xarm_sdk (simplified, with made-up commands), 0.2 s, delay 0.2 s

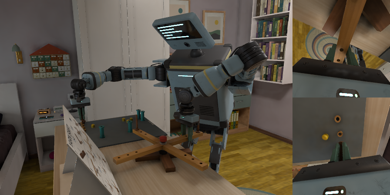R 479 -595 78, -2 -1 -100, 86 -51 -1, 9. L 413 79 59, 0 0 -100, -38 -93 0, 32. Base. Camera 1341 469 482, -81 -54 -22, -55 84 -3
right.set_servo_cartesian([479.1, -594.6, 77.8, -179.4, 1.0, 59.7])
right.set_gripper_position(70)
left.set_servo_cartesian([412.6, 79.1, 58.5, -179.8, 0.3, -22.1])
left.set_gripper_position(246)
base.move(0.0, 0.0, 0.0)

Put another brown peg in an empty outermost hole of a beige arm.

right.set_servo_cartesian([483.2, -506.4, 93.3, -179.3, 1.0, 59.7])
right.set_gripper_position(0)
left.set_servo_cartesian([434.7, 116.9, 59.3, -180.0, 0.2, -39.4])
left.set_gripper_position(175)
base.move(0.1, 0.1, 0.0)
